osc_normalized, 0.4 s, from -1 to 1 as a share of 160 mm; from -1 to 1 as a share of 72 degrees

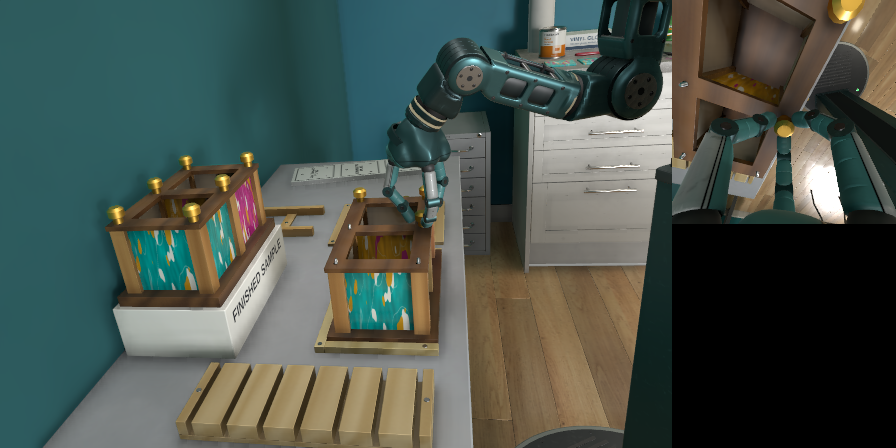R 176 329 158, 0 -1 -100, -64 -76 1, 21, tips 0 -19 152, 17 10 152, -16 9 152. Base. Camera -560 735 525, 86 -30 -40, -37 -92 -11

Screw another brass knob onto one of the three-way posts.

[0.001, 0.002, 0.001, 0.000, 0.004, -0.450, 0.93, 0.000, 0.020, -0.009, -0.018, -0.013, -0.009, 0.012, -0.013, -0.008, 0.000, 0.000, 0.000]
